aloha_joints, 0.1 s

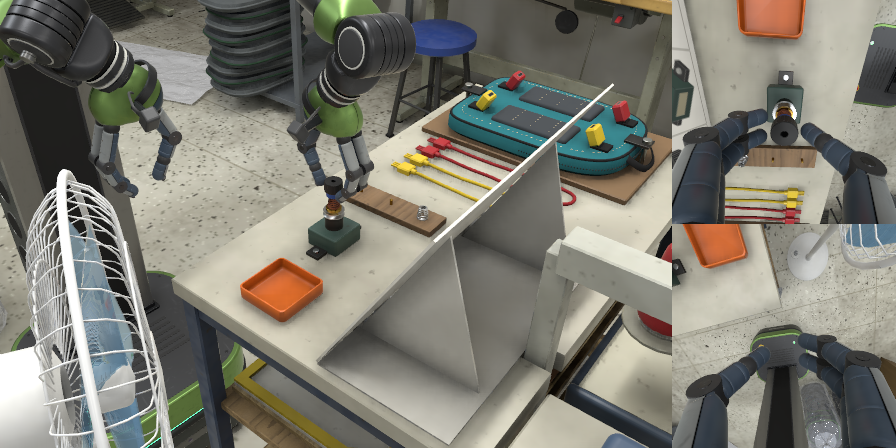R joints -5 8 102 40 -100 110, 512 -111 165, 0 0 -100, -7 -100 0, 28, tips 0 -23 145, 12 22 147, -12 22 147. L joints -9 49 27 9 -114 13, 636 116 107, 1 -1 -100, -100 -5 -1, 34, tips 0 26 145, 12 -25 146, -12 -25 146. Torso joints 790. Base. Camera 1241 -461 647, -58 56 -59, 70 72 -1
[-0.158, 0.851, 0.473, 0.155, -1.995, 0.220, 0.27, 0.000, 0.026, 0.145, 0.012, -0.025, 0.146, -0.012, -0.025, 0.146, -0.094, 0.142, 1.786, 0.698, -1.739, 1.920, 0.22, 0.000, -0.023, 0.145, 0.012, 0.022, 0.147, -0.012, 0.022, 0.147, 0.790, 0.000, 0.000, 0.000]

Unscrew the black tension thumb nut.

[-0.230, 0.827, 0.523, -0.248, -1.999, -0.382, 0.26, 0.000, 0.025, 0.145, 0.012, -0.025, 0.147, -0.012, -0.024, 0.147, -0.094, 0.141, 1.787, 0.698, -1.740, 1.921, 0.23, 0.000, -0.023, 0.145, 0.012, 0.022, 0.147, -0.012, 0.022, 0.147, 0.790, 0.000, 0.000, 0.000]
